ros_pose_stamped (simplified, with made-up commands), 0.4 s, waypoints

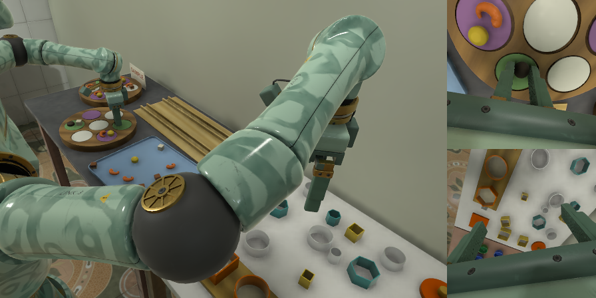R 497 -470 295, -1 0 -100, 77 64 0, 110. L 504 274 44, 0 0 -100, 30 96 0, 22. Base. Camera 117 -653 634, 56 58 -59, 74 -67 5
right_pose: {position: {x: 0.4974, y: -0.4705, z: 0.2946}, orientation: {x: -0.422, y: -0.907, z: 0.001, w: 0.002}}
right_gripper: {position: 0.1100}
left_pose: {position: {x: 0.5040, y: 0.2742, z: 0.0445}, orientation: {x: 0.150, y: 0.989, z: 0.000, w: 0.002}}
left_gripper: {position: 0.0218}
base: {forward: 0.0000, left: 0.0000, turn_left: 0.000}

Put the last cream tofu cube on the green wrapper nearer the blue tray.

right_pose: {position: {x: 0.4973, y: -0.4704, z: 0.2947}, orientation: {x: -0.422, y: -0.907, z: 0.001, w: 0.002}}
left_pose: {position: {x: 0.5040, y: 0.2742, z: 0.0425}, orientation: {x: 0.149, y: 0.989, z: 0.000, w: 0.002}}
left_gripper: {position: 0.0308}
base: {forward: -0.0003, left: 0.0000, turn_left: 0.001}
